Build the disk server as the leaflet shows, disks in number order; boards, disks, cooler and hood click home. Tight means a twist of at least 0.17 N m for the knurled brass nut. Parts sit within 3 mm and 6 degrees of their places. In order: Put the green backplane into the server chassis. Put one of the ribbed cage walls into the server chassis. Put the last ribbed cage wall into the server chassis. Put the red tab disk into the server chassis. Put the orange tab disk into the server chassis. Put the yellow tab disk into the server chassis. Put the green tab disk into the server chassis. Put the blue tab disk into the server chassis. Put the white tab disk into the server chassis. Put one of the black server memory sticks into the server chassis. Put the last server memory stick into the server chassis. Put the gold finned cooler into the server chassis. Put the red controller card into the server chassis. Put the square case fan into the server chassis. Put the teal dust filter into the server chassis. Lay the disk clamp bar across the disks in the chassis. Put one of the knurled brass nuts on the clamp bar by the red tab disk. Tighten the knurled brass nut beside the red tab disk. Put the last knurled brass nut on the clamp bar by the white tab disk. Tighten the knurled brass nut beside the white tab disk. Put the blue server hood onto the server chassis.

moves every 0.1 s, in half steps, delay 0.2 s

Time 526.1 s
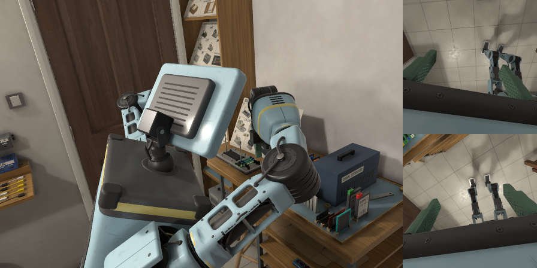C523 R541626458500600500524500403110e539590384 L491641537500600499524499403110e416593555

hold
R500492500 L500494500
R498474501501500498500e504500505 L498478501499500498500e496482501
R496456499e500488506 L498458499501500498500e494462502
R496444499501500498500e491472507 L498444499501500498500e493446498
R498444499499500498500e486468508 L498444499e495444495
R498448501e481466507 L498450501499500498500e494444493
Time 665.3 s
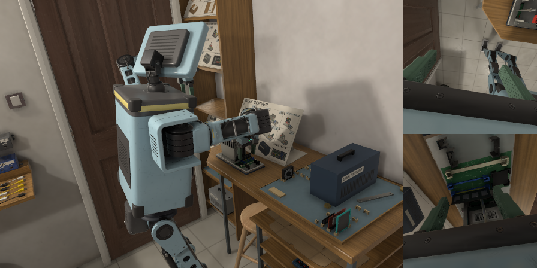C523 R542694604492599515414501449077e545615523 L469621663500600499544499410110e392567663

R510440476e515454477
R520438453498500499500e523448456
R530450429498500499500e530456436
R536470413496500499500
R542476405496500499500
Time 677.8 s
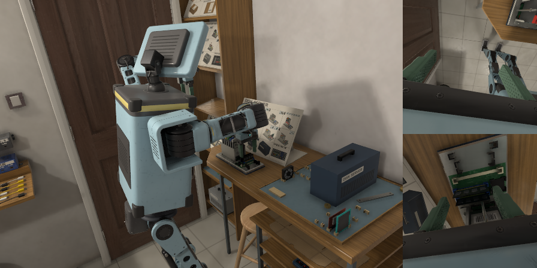C523 R544685600501600499414501449077e543608527 L469621663500600499544499410110e392567663

R502412499498500501500
R502422499
R500440500
R500468500
hold
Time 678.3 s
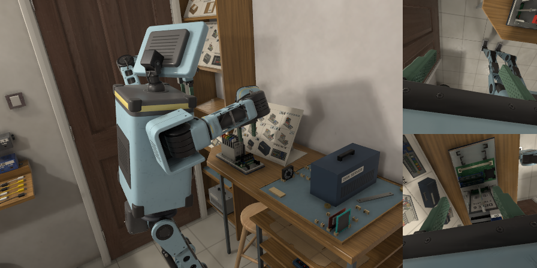C523 R544663600501600499414500449077e543596525 L469621663500600499544499410110e392567663

R500500500
hold
B500500501
R500500500 B500500509
B500500525
B500500542
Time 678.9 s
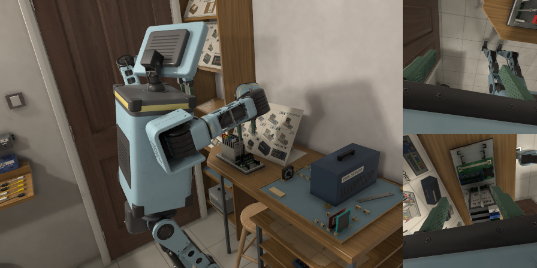C523 R543662601501600499415500448077e543596526 L468621663500600499544499410110e390567662

B501501555
B501501562
B500500565
B500500562
B500500554
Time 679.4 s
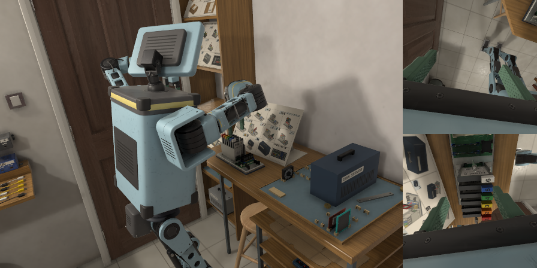C523 R528662621501600499427500432077e543596547 L441621666501600499562499421110e366567649

B500500541
B500500526
hold
hold
hold
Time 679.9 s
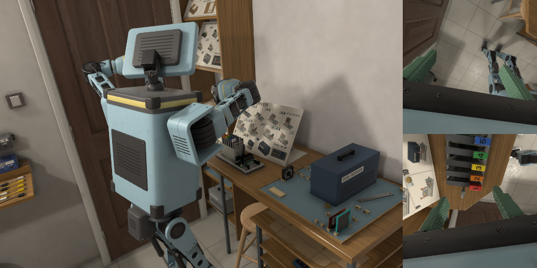C523 R516662631502600499437500422077e541596560 L424621665501600500572499430110e352567638

hold
hold
R523500485501512502500
R548500470503524503500
R566502461503530503500
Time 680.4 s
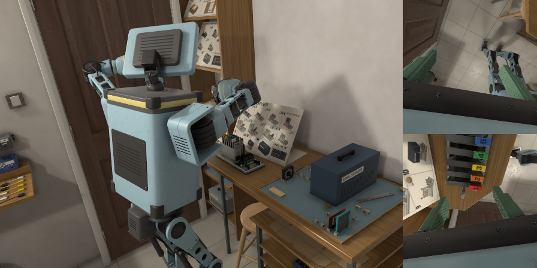C523 R516662631501600499436500423077e541596560 L424621665501600500572499430110e352567638

R571502458503534503487
R573502457505536503500
R573500457505536503475
R575502456505536503500
R575502456505536503486
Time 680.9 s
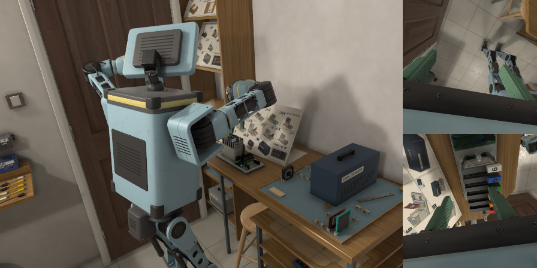C523 R535662620499600503416501446057e555595547 L424621665501600500572499430110e352567638

R570502460505536503500
R566500461505534503500e526494445
R568504461504530501500
R570506460504528501500
R568512461504530501500
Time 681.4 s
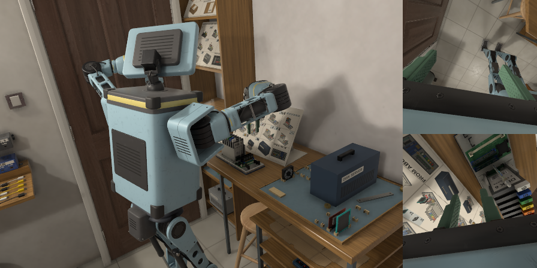C523 R556663608498600510402500480035e566594527 L424621665501600500572499430110e352567638

R568512462504534501500
R570512460504536499500
R573514457506536498500
R575516456506536498500
R577516456506536498500
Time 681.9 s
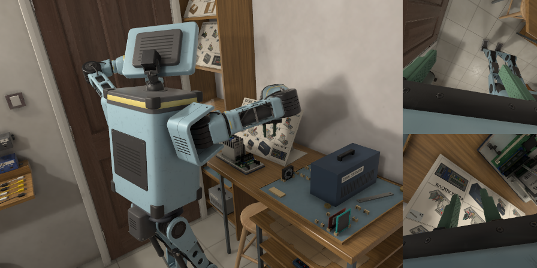C523 R576666597502599514401500512035e571597513 L424621665501600500572499430110e352567638

R576514458506536498500e507504459
R573514457506534498500e506502463
R575516456505534496500
R579518455505536496500
R579520455505536496500
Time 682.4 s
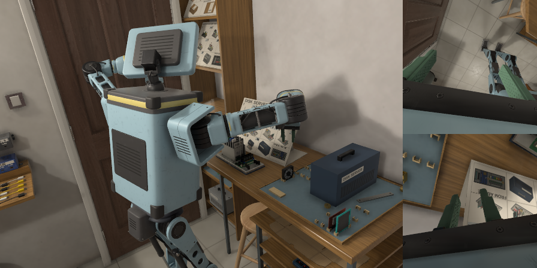C523 R597670585509598518410500544035e573599502 L424621665501600500572499430110e352567638

R578520454505536496500
R577520456505536496500
R577520456503536495500
R577522456503536495500
R575524455503534495500
